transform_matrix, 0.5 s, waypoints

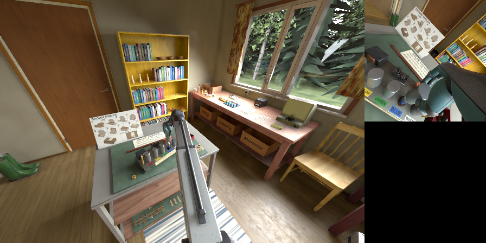R 711 -293 222, 0 -1 -100, 100 9 0, 33, tips 15 20 122, 24 68 123, 6 68 123, -8 29 64, -17 31 56. Base. Camera 24 113 797, 67 -54 -51, -63 -78 0
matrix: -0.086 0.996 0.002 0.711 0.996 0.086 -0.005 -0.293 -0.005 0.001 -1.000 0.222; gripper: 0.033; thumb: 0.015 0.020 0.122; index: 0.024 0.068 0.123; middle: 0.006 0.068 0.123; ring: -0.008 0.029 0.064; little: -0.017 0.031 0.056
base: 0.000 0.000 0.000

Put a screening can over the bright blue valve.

matrix: -0.085 0.996 0.002 0.712 0.996 0.085 -0.005 -0.293 -0.005 0.002 -1.000 0.171; gripper: 0.019; thumb: 0.017 0.035 0.118; index: 0.023 0.060 0.122; middle: 0.006 0.061 0.121; ring: -0.008 0.029 0.063; little: -0.017 0.031 0.057
